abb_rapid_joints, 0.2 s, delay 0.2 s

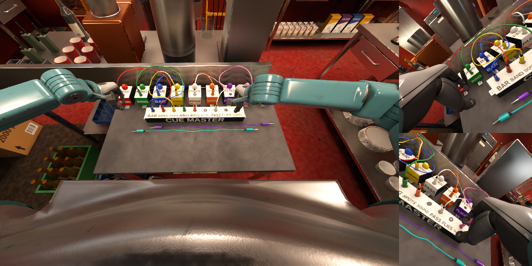R joints 75 45 -93 119 34 -74 87, 458 -155 162, 0 5 -100, 100 -5 0, 12, tips 15 28 124, 15 67 126, 6 43 74. L joints 55 70 -68 115 44 -57 60, 467 330 167, 1 -5 -100, -100 -8 0, 12, tips 15 -28 124, 16 -66 125, 7 -44 74. Torso joints 454. Base. Head 0 62. Camera 92 0 611, 47 0 -88, 0 -100 0
T_ROB_R: MoveAbsJ [74.8,45.0,-93.4,118.6,34.4,-74.3,86.6], vmax, fine, tool0;
T_ROB_R: g_MoveTo 12.3;
T_ROB_R: Set_thumb [15.1,27.6,124.3];
T_ROB_R: Set_index [15.2,66.6,125.6];
T_ROB_R: Set_middle [6.2,43.0,73.7];
T_ROB_L: MoveAbsJ [54.9,70.4,-68.4,114.8,43.5,-57.4,59.5], vmax, fine, tool0;
T_ROB_L: g_MoveTo 11.9;
T_ROB_L: Set_thumb [15.4,-27.8,124.0];
T_ROB_L: Set_index [15.5,-65.7,125.1];
T_ROB_L: Set_middle [6.6,-43.6,73.8];
Set_torso [453.7];
Set_base [0.0,0.0,0.0];
Set_head [-0.1,62.1];

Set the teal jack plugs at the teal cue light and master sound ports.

T_ROB_R: MoveAbsJ [73.3,48.2,-101.2,117.6,26.3,-76.8,79.7], vmax, fine, tool0;
T_ROB_R: g_MoveTo 12.6;
T_ROB_R: Set_thumb [15.0,26.8,124.7];
T_ROB_R: Set_index [15.0,66.6,125.5];
T_ROB_R: Set_middle [6.1,43.2,74.0];
T_ROB_L: MoveAbsJ [52.5,62.2,-76.8,119.0,24.4,-71.1,63.8], vmax, fine, tool0;
T_ROB_L: g_MoveTo 11.8;
T_ROB_L: Set_thumb [16.2,-28.4,123.9];
T_ROB_L: Set_index [15.8,-65.9,125.1];
T_ROB_L: Set_middle [6.6,-43.7,74.1];
Set_head [-0.1,61.9];
